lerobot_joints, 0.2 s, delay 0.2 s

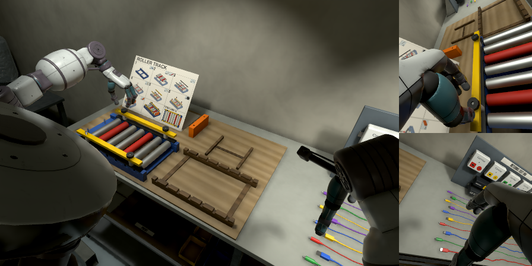R joints 105 59 -45 126 -111 102 -126, 635 -256 320, 0 0 -100, 100 0 0, 119, tips 21 -14 152, 30 130 154, 6 130 155. L joints 95 80 -55 66 116 -85 -69, 648 728 160, 0 0 -100, -59 81 0, 38, tips 19 -27 153, 30 -86 154, 5 -86 155. Torso joints 412. Base. Camera 128 -288 795, 59 55 -59, 72 -70 6
{"right_j1.pos": 104.7, "right_j2.pos": 59.4, "right_j3.pos": -45.0, "right_j4.pos": 125.6, "right_j5.pos": -110.7, "right_j6.pos": 101.7, "right_j7.pos": -125.8, "right_grip.pos": 100, "right_thumb_x.pos": 21.3, "right_thumb_y.pos": -13.6, "right_thumb_z.pos": 151.9, "right_index_x.pos": 29.9, "right_index_y.pos": 129.6, "right_index_z.pos": 153.6, "right_middle_x.pos": 5.8, "right_middle_y.pos": 130.2, "right_middle_z.pos": 154.5, "left_j1.pos": 94.9, "left_j2.pos": 80.0, "left_j3.pos": -55.3, "left_j4.pos": 65.5, "left_j5.pos": 116.5, "left_j6.pos": -84.9, "left_j7.pos": -69.1, "left_grip.pos": 32, "left_thumb_x.pos": 19.1, "left_thumb_y.pos": -27.4, "left_thumb_z.pos": 153.3, "left_index_x.pos": 30.0, "left_index_y.pos": -85.8, "left_index_z.pos": 154.4, "left_middle_x.pos": 5.5, "left_middle_y.pos": -85.9, "left_middle_z.pos": 154.6, "t1.pos": 412.1, "forward.pos": 0.0, "left.pos": 0.0, "turn_left.pos": 0.0}

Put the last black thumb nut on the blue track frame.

{"right_j1.pos": 104.6, "right_j2.pos": 59.5, "right_j3.pos": -44.9, "right_j4.pos": 125.7, "right_j5.pos": -110.6, "right_j6.pos": 101.6, "right_j7.pos": -125.9, "right_grip.pos": 100, "right_thumb_x.pos": 21.2, "right_thumb_y.pos": -13.5, "right_thumb_z.pos": 151.9, "right_index_x.pos": 30.0, "right_index_y.pos": 129.5, "right_index_z.pos": 153.6, "right_middle_x.pos": 5.7, "right_middle_y.pos": 130.2, "right_middle_z.pos": 154.5, "left_j1.pos": 93.8, "left_j2.pos": 82.8, "left_j3.pos": -55.0, "left_j4.pos": 69.2, "left_j5.pos": 113.0, "left_j6.pos": -75.5, "left_j7.pos": -53.6, "left_grip.pos": 30, "left_thumb_x.pos": 20.6, "left_thumb_y.pos": -29.9, "left_thumb_z.pos": 153.3, "left_index_x.pos": 30.0, "left_index_y.pos": -86.4, "left_index_z.pos": 154.3, "left_middle_x.pos": 5.5, "left_middle_y.pos": -86.0, "left_middle_z.pos": 154.5, "t1.pos": 412.0, "forward.pos": -0.2, "left.pos": -0.3, "turn_left.pos": 0.0}
